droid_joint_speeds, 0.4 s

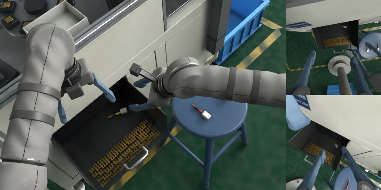R joints 35 4 -59 70 36 -57 11, 614 106 303, 50 40 -77, 79 -57 23, 60. L joints 45 29 -42 80 92 -126 75, 588 252 399, 0 0 -100, 0 -100 0, 124. Camera 160 187 1044, 52 -11 -85, -40 -91 -12

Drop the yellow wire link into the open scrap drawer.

done
